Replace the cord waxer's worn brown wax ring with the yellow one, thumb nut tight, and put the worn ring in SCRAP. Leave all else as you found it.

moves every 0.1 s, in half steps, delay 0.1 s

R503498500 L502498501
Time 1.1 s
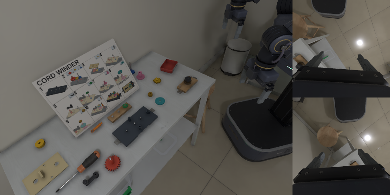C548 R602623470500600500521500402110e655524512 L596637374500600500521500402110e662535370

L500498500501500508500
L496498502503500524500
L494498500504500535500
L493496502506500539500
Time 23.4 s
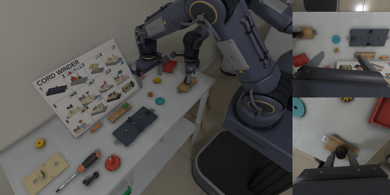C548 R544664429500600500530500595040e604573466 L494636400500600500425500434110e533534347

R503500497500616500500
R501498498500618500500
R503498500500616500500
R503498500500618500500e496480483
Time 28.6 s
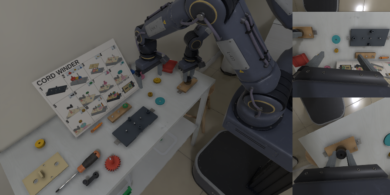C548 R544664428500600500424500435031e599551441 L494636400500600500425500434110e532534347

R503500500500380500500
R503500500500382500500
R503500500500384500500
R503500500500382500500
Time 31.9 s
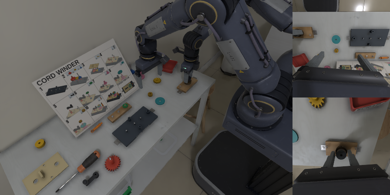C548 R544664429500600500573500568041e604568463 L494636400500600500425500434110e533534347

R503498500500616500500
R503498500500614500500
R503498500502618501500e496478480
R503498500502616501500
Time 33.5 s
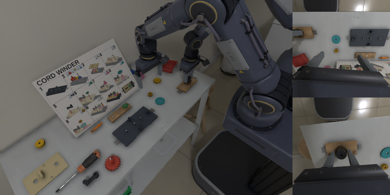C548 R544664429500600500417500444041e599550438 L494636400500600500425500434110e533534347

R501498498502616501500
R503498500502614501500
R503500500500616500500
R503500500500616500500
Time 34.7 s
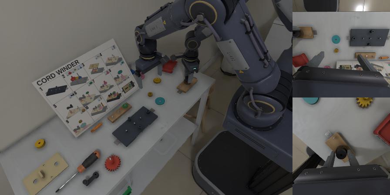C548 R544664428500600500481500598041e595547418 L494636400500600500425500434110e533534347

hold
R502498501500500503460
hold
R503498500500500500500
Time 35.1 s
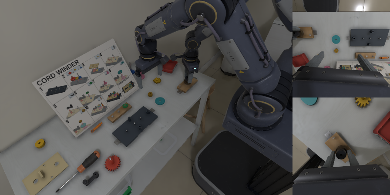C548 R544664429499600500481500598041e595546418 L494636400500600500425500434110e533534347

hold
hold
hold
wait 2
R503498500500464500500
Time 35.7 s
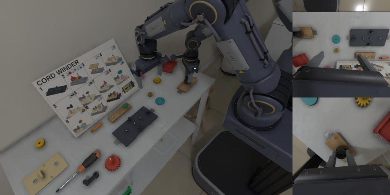C548 R544664428500600500481500598031e595546418 L494636400500600500425500434110e532534347

R503498500500426500500
R503498500500398500500
R503498500500388500500
R503498500500384500500
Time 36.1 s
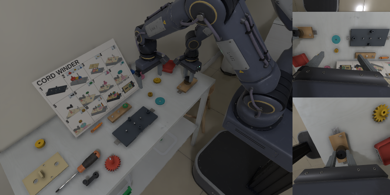C548 R544664428500600500426500568031e596547425 L494636400500600500425500434110e532534347

R503498500500382500500e509510553
R503498500500380500500
R503498500500382500500
R503498500500382500500
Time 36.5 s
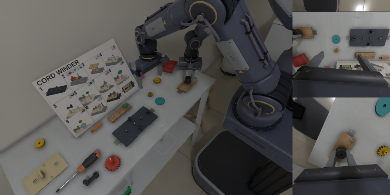C548 R544664428500600500400500491031e598548435 L494636400500600500425500434110e533534347

R503496500500384500500
R503496500500382500500
R503496500500384500500
R503496500500382500500e507524546
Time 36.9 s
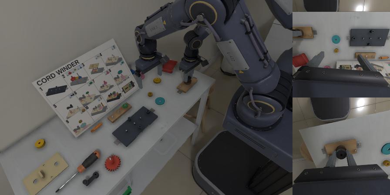C548 R544664428500600500439500421031e600551443 L494636400500600500425500434110e533534347

R503496500500382500500
R503496500500382500500
R503496500500384500500
R503496500500380500500
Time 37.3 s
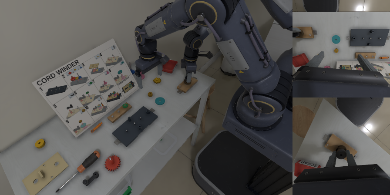C548 R544664428500600500518500402031e601556451 L494636400500600500425500434110e533534347

R503496500500380500500
R503496500500384500500
R503496500500382500500e505530534
R503494500500382500500
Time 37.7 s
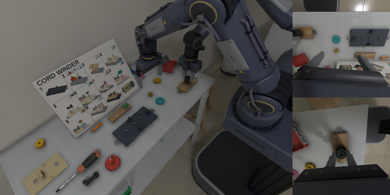C548 R544664428500600500585500447031e603561457 L494636400500600500425500434110e533534347

R503494500500380500500
R503494500500382500500
R503494500500382500500
R503494500500382500500e504528522
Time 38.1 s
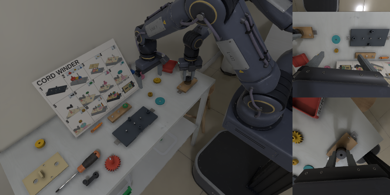C548 R544664428500600500596500528031e604566462 L494636400500600500425500434110e533534347

R503494500500380500500
R503494500500380500500
R503494500500384500500
R503494500500384500500e504526517
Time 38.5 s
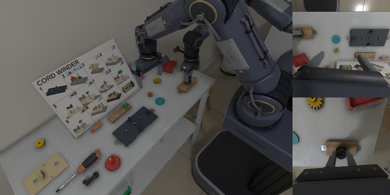C548 R544663428500600500543500590031e604571466 L494636400500600500425500434110e533534347

R503492500500386500500
R503494500500400500500
R503500500500418500500
R503500500500452500500
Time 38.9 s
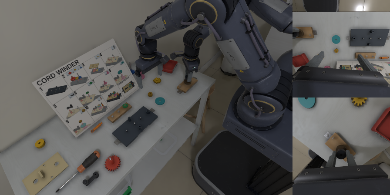C548 R544663429500600500474500597031e605575468 L494636400500600500425500434110e532534347

R503498500500480500500
hold
hold
R503484500
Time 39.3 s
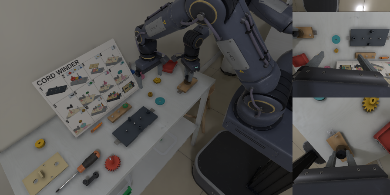C548 R544663429500600500466500594031e605575468 L494636400500600500425500434110e532534347

R504466501e510490504 L506500502500500500495
R516448503500502500500 L519504509
R536444507500506500500 L538512520500500500485
R563454515500512500500 L560520534
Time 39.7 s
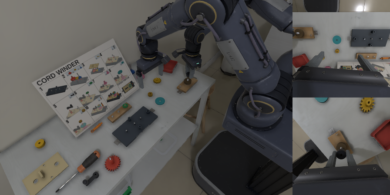C548 R547654429500600500467500595031e610570470 L497638402500600500425500434101e533534348

R588474521500514500500 L578528544500500500483
R600486526500516500500 L588532548
R601488524498516499500e583468530 L590532549500500500490
R599486523498516499500e585470524 L590534549
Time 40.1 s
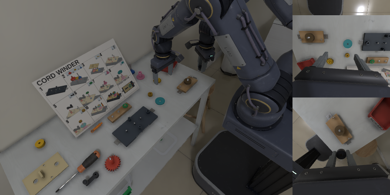C548 R566650434499600500478500598031e625562475 L514644411500600500425500434074e534534356

R599488523498516499500e588468518 L587534549502500501491
R599488523501516498500e590464509 L589534551e505514558
R595488522501516498500 L586534548501500498495e508516560
R575490517500512500500 L577534543e510518562
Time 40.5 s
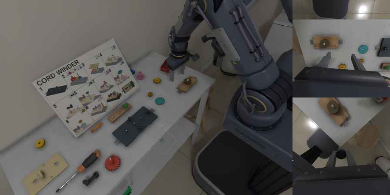C548 R585648439500600500489500599031e644555478 L531652421500600500425500434060e536536367

R555494513500508500500 L568534538e514516560
R529496507 L556532530e514516552
L541526520e510514540
R501498498 L522514511e506510524
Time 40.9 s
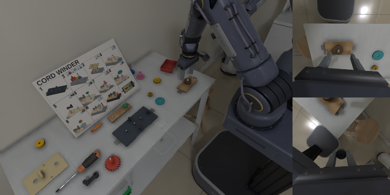C548 R593647441500600500493500600031e652552477 L543658428500600500425500433060e539539378

Le501504508
hold
R500498497500502500500
hold
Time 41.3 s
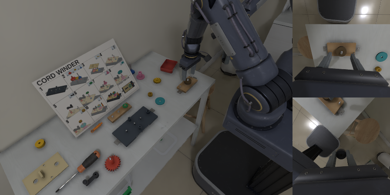C548 R593647441500600500493500600031e652552477 L544659429500600500425500433060e539539379

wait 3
L500500497
R498500499
hold
hold
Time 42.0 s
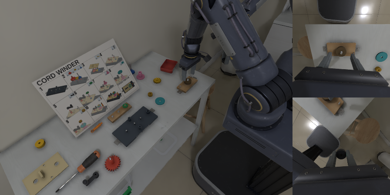C548 R592647441500600500493500600031e651552477 L544659429500600500425500434060e539539379

hold
L501510498500500500497
L501520498500500500494
L501530498
L501532498502500501491
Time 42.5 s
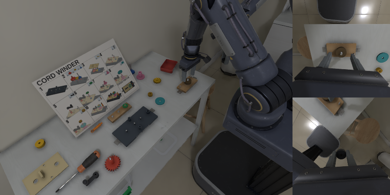C548 R592647441500600500493500600031e651552477 L544662429500600500425500434060e539541381

L501532498
L501526498
L500516497
L500506497500500500500
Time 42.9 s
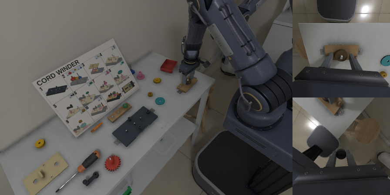C548 R592647441500600500493500600031e651552477 L544668429500600501425500434051e539544385

hold
L501498498500500500482
hold
hold
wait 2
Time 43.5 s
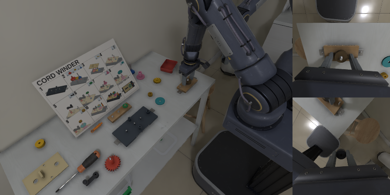C548 R592647441500600500493500600031e651552477 L544669428500600501425500434045e538544385

hold
hold
L501498498500500500494
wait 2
L501480498
L500460500
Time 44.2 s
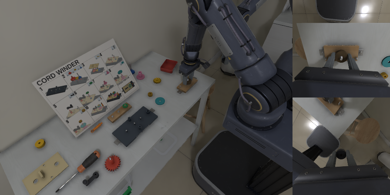C548 R592647441500600500493500600031e651552477 L544667428500600500425500434039e539544385

L497440503
L491436513
L475454544
L457478574
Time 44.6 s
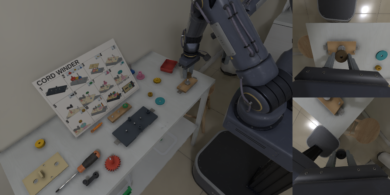C548 R592647441500600500493500600031e651552477 L542656432500600501425500434039e539540379

L447494592
L443498596
L444500595e481562552
L446500593e484566552
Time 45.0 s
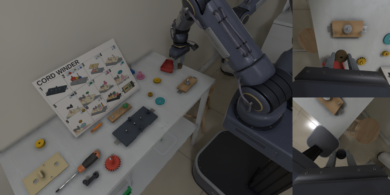C548 R592647441500600500493500600031e651552477 L530656452500600500425500434039e535550389

L448508590e488574556
L455520580
L467534553
L482538530
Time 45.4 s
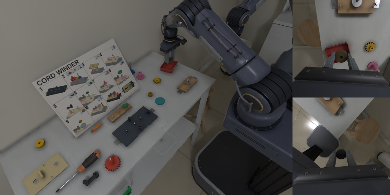C548 R592647441500600500493500600031e651552477 L521660468500600500425500434039e534564399

L494524510
L499508502
L498498499
hold
R500498497 L501500498
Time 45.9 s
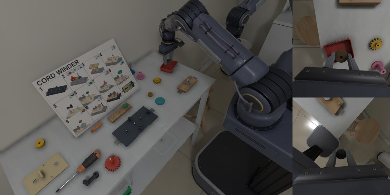C548 R592647441500600500493500600031e651552477 L520663469500600501425500434039e534567401

L504510498
L507522501
L506532500
L503534500
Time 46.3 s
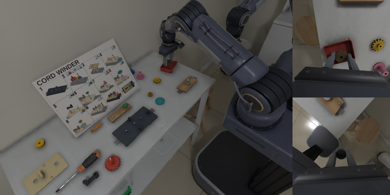C548 R592647441500600500493500600031e651552477 L521667470500600500425500434039e534570402

L501532498
L501526498500500500511
L501516498
hold
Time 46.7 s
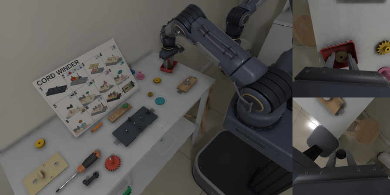C548 R592647441500600500493500600031e651552477 L521673470500600500425500434047e534573404

hold
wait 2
R503500518500506500500 L501478498
R504500538500512500500 L501454498
R506498548500516500500 L501428498
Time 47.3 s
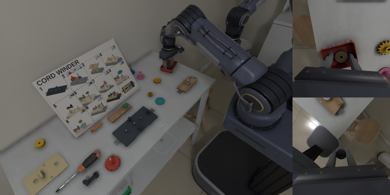C548 R592647443500600500496500600031e653552477 L521671470500600500425500434050e534571403

R504498544500516500500 L503416497
R502498528 L504408495
L511412488
L533432465
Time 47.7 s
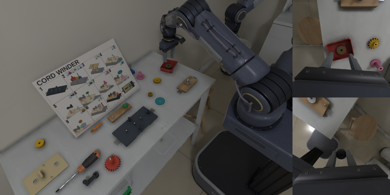C548 R593647451500600500505500600031e657552477 L522654470500600501425500434050e536561398

L558460442
L574482430e512438452
L576494428
L564498439
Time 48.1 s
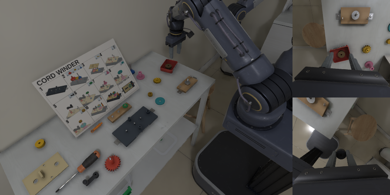C548 R593647451500600500504500600031e657552477 L533647459500600501425500434050e539547389

L547498456
L524500476
hold
hold
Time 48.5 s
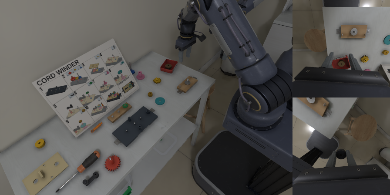C548 R593647451500600500504500600031e657552477 L541647451500600501425500434050e541543386

hold
L501498498
B498504497
B495512490
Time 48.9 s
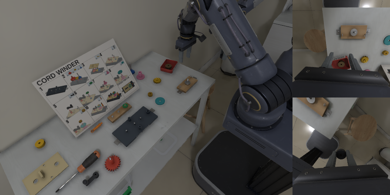C548 R593647451500600500505500600031e657552477 L541647451500600500425500434050e540543386

B491523483
B488532476
B485541470
B483547464
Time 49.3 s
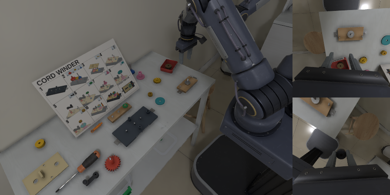C548 R593647441500600500511500599031e658552464 L541647445500600500421500439050e536543380

R501500498500502500500 B481555459
B479560455
B477565452
B476568449
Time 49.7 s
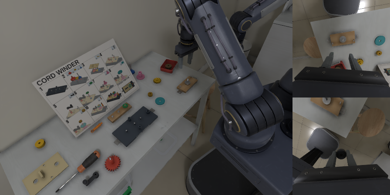C548 R590647424500600500524500597031e658552438 L539647434500600500414500449050e526543370

B476569449
B476569449
B477567450
B477566450
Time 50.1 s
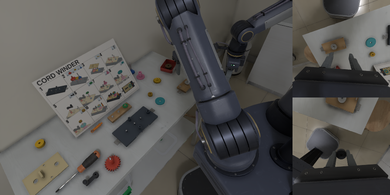C548 R584647403500600500538500592031e653552407 L535647421500600500407500462050e512544360

B479560454
B480556458
B483548464
B485541469
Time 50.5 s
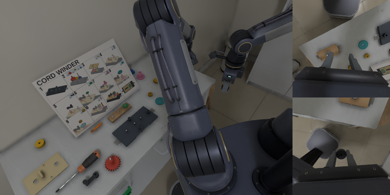C548 R576647387500600500549500587031e645552383 L530647411500600500404500474050e500544353

B488533475
B491525481
B494515489
hold
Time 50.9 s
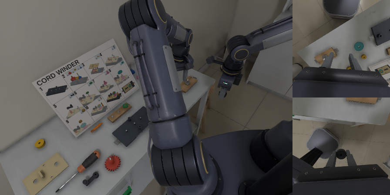C548 R572647380500600500554500584031e641552372 L527647406500600500402500479050e494544350

hold
hold
hold
hold
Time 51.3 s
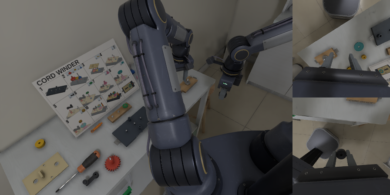C548 R572647380500600500554500584031e641552372 L527647407500600500402500479050e494543350

L483500483
L464502468500498500500
L438504449500496500500
L422506435500496500500
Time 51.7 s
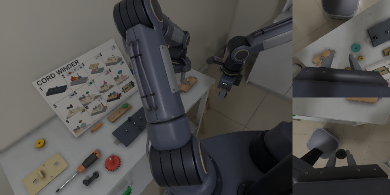C548 R572647380500600500554500584031e641552372 L521647401500600500402500478050e490541346

L414506425500496500500
L412506424500496500500
L414506425500496500500
L411508425500496500500
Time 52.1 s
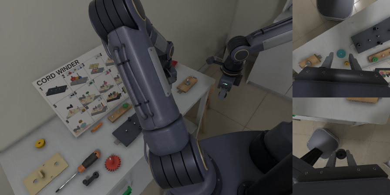C548 R572647380500600500554500584031e641552372 L503649386500600501403500475050e481535334

L410506427500496500500
L411506428499496502500
L409506431499496502500
L409506437500496500500
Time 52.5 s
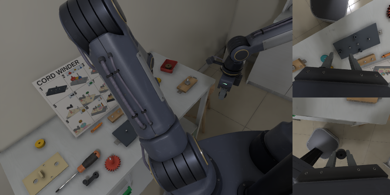C548 R572647380500600500554500584031e641552372 L484650372500600501404500473050e474532322

L404504440500496500500
L401504446500496500500
L396504449499496502500
L396502455499496502503
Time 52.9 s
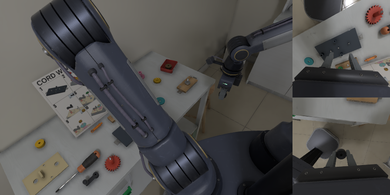C548 R572647380500600500554500584031e641552372 L464652361500600501405501470050e468531312

L394502458500496500500
L395500465500496500500
L390500468
L392500475499498502500e465522488
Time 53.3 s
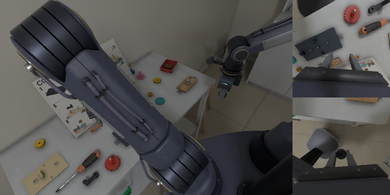C548 R572647380500600500554500584031e641552372 L442652353501600501405501468053e463533308

L389500478499496502500
L387500481502496501503
L390498484502496501500
L390498484
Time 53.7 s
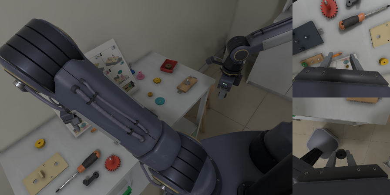C548 R572647380500600500554500584031e641552372 L419652350500600501406501465056e455539306

L388498485500496500500
L391500485
L388498485500496503500
L390498484500496503503
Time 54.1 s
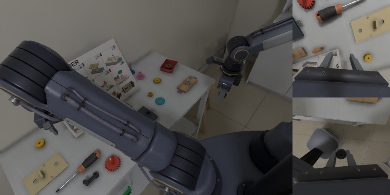C548 R572647380500600500554500584031e641552372 L396652347501600501407501463056e447548307

L387498484
L390502484500498500504
L400514487
L413530488500496503500
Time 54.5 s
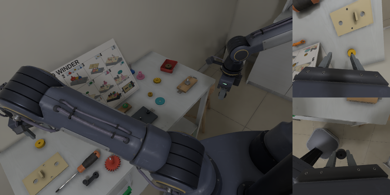C548 R572647380500600500554500584031e641552372 L374654344501600500408501462060e437564310

L441542491
L468542494
L489526498
hold
